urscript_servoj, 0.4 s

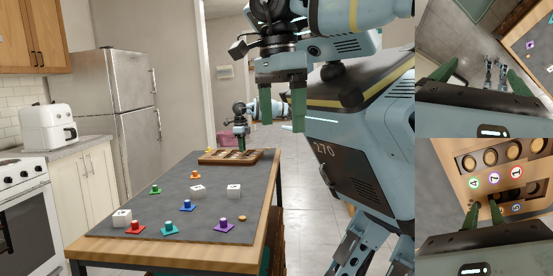R joints 129 129 -96 113 -96 97 23, 167 -642 923, 0 0 -100, -63 -78 0, 27. L joints -7 132 62 104 128 -98 50, 421 264 1188, 0 0 -100, 0 -100 0, 110. Torso joints 409. Base. Camera 691 778 1275, -23 -96 -18, -96 25 -10
servoj([2.2518, 2.2479, -1.6714, 1.9693, -1.6678, 1.6936, 0.4059]) # right
rq_move(193) # right
servoj([-0.1236, 2.3106, 1.0784, 1.8227, 2.2396, -1.7037, 0.8743]) # left
rq_move(0) # left
set_torso([0.409])
set_base([0.000, 0.000, 0.0000])

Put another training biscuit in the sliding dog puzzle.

servoj([2.2959, 2.0940, -1.7515, 2.1494, -1.6489, 1.6915, 0.7456]) # right
rq_move(167) # right
servoj([-0.1329, 2.3090, 1.0740, 1.8278, 2.2353, -1.6958, 0.8743]) # left
set_torso([0.412])
